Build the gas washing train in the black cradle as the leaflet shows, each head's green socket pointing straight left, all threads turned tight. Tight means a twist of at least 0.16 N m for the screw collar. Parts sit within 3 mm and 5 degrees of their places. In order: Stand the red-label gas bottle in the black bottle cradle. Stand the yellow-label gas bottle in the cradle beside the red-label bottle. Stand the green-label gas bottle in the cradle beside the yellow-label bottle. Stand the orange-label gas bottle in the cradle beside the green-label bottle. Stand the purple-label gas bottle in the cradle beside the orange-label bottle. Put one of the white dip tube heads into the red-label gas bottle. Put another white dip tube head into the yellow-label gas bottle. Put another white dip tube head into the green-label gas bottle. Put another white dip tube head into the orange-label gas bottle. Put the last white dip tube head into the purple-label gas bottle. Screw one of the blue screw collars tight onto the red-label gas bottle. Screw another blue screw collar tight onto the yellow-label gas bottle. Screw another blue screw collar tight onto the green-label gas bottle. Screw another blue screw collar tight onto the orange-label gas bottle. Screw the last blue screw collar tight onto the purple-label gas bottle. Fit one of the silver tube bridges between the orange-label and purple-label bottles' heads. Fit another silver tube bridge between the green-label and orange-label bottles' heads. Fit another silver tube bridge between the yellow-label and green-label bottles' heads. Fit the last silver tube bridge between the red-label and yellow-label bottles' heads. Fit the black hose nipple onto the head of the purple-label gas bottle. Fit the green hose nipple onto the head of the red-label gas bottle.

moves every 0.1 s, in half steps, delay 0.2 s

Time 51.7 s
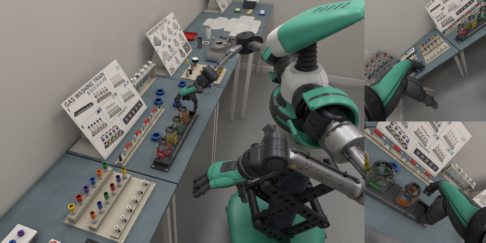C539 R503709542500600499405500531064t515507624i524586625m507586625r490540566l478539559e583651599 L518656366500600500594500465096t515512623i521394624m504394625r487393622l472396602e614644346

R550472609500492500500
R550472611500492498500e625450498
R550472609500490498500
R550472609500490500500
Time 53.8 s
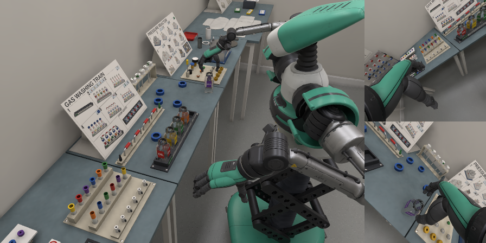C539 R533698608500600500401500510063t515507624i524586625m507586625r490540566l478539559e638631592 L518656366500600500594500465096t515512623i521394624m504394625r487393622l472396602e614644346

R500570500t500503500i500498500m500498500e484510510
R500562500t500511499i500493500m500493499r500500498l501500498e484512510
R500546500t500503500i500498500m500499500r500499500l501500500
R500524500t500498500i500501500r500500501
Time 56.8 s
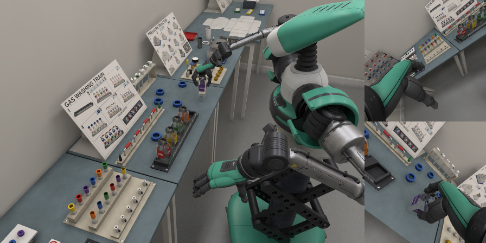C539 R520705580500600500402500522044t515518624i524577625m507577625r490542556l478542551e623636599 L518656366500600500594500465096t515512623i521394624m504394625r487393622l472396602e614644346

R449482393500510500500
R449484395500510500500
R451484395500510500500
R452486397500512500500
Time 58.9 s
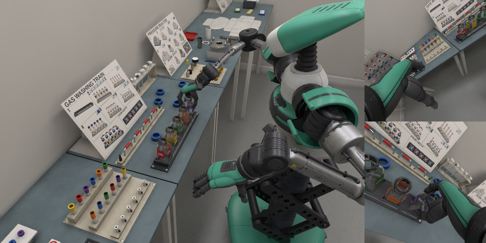C539 R502712542501600499408501538044t516518624i524577625m507577625r490543556l478542551e580651598 L518656366500600500594500465096t515512623i521394624m504394625r487393622l472396602e614645346

Rt499499500i501502500m500502500r500499500
Rt499499500i501502500m500502500
Rt500498500i500502500m500502500
Rt500494500i500505500m500505500r500499501l500499501
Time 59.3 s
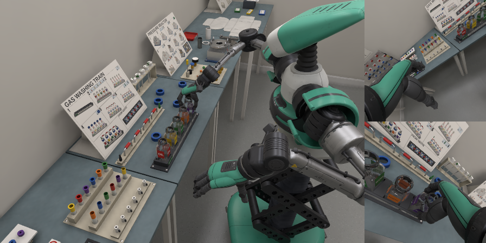C539 R502713542501600499408501538048t515515624i524579625m506579625r490542556l478542551e580651598 L518656366500600500594500465096t515512623i521394624m504394625r487393622l472396602e614645346

R500498500t500493500m500506500r500499502
Rt500496500m500503500r500499506l501498505
Rr500499505l501499504
Ri499500500l501499506
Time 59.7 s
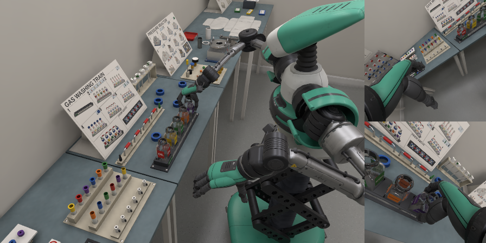C539 R502713542501600499408501538059t515510625i524583625m507584625r490541558l478541552e580651598 L518656366500600500594500465096t515512623i521394624m504394625r487393622l472396602e614645346

Rr500500502l500499504
Rr500500502l500499504
Rr500500502l500500502
Rr500500502
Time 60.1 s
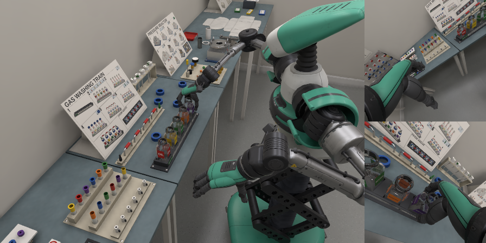C539 R502713542501600499408501538059t515509624i523584625m507584625r490540563l478539559e580651598 L518656366500600500594500465096t515512623i521394624m504394625r487393622l472396602e614645346

Rr500500502
R500488500
R500466500
R500438500
R500416500
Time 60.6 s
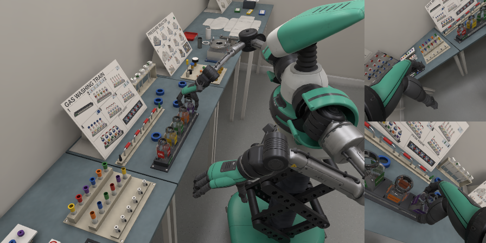C539 R502710542501600499408501538059t515509624i523584625m507584625r490540566l479539560e580650598 L518656366500600500594500465096t515512623i521394624m504394625r487393622l472396602e614645346

R500416500
R500434500
R500460500
R500482500
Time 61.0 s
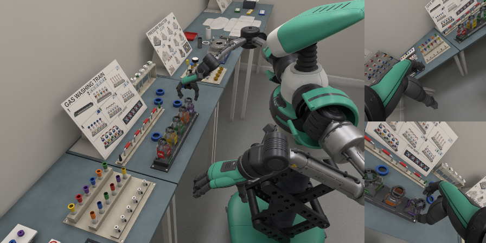C539 R502695542501600499408501538059t515509624i523584625m507584625r490540566l479539560e581647599 L518656366500600500594500465096t515512623i521394624m504394625r487393622l472396602e614645346

hold
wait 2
B506496500
B515491499
B526484498
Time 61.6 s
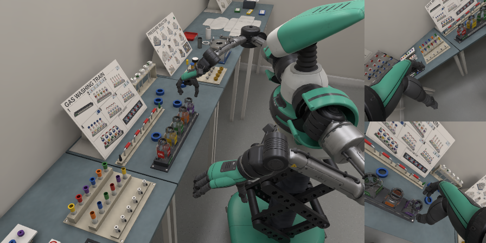C539 R502693542501600499408501538059t515509624i523584625m507584625r490540566l479539560e580647599 L518656366500600500594500465096t515512623i521394624m504394625r487393622l472396602e614645346

B533480498
B537477498
B535478498
B530481498
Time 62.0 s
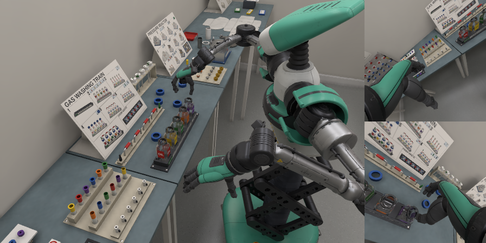C539 R492693550501600499408501539059t515509624i523584625m507584625r490540566l479539560e569647607 L507656373500600500593500464096t515512623i521394624m504394625r487393622l472396602e601645354

B520487499
B510494500
hold
hold
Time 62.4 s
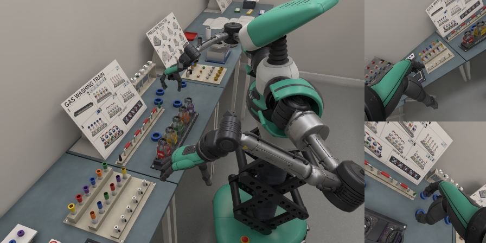C539 R481694558501600499408502539059t515509624i523584625m507584625r490540566l479539560e560647613 L495656381500600500593499464096t515512623i521394624m504394625r487393622l472396602e592645360

hold
hold
hold
hold
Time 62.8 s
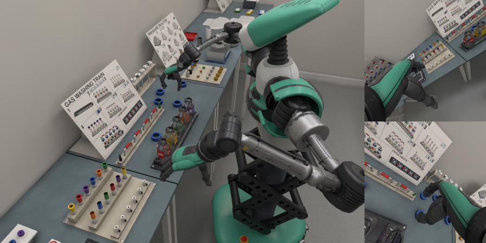C539 R482693557501600499408501539059t515509624i523584625m507584625r490540566l479539560e561647613 L496656380500600500593500464096t515512623i521394624m504394625r487393622l472396602e592645360

hold
hold
R481498521t500505500i500495500m500495500
R458498545
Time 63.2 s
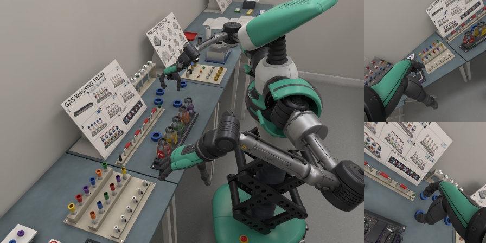C539 R482693557501600499408501539059t515509624i523584625m507584625r490540566l479539560e561647613 L496656381500600500593500464096t515512623i521394624m504394625r487393622l472396602e592645360

R434498568500498500500t500505500i500495500m500495500
R425496578t500504500i500495500m500495500
R418494586500498502500t500504500
R417494588t499500500i500499500m500500501
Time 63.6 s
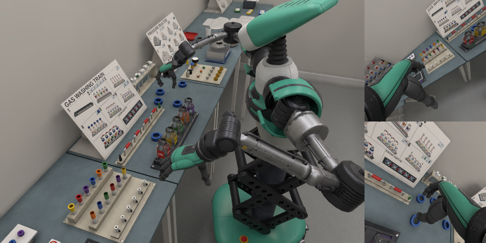C539 R472693567501600499408501538049t515514625i523578625m506579625r490540566l479539560e560647613 L496656381500600500593500464096t515512623i521394624m504394625r487393622l472396602e592645360

R415496589500498502500t500507499i500497500m500497500r500500499l500500499
R415496589t500502500i500499500m500499500r500500501l501500500
R417494588500498502500t500505499i500497500m500497499r499500500
R416494587t500499500i500501500m500501500r500500501e454498479
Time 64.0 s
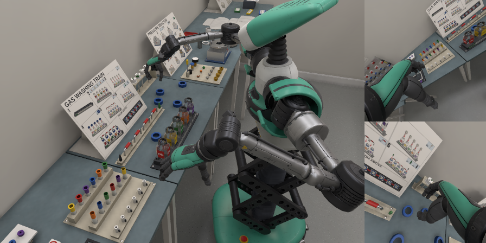C539 R455692584501600499407501537041t515519624i523575625m506575625r490540565l478539559e555648611 L496656380500600500593500464096t515512623i521394624m504394625r487393622l472396602e592645360

R416494587503498503500m500501500
R421498581
R446516557
R472530528
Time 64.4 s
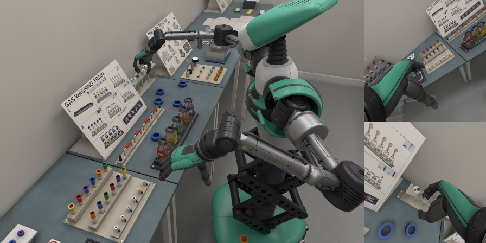C539 R439691602501600500407501536041t515519624i523575625m506575625r490540566l479539560e544648605 L496656381500600500593500464096t515512623i521394624m504394625r487393622l472396602e592645360

R492526508
hold
hold
hold
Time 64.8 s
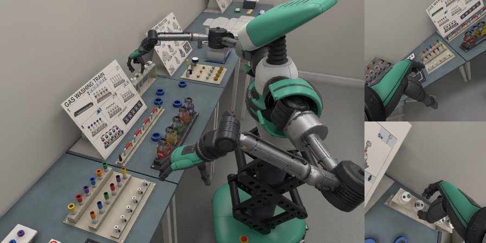C539 R433696607500600500407500536041t515519624i523575625m506575625r490540566l479539560e541650603 L496656381500600500593500464096t515512623i521394624m504394625r487393622l472396602e592645360

hold
R500512500
R502522500t500505500i500498500m500498500r500500499l500500499
R502528500500498500500t500502500r499500500l499500500
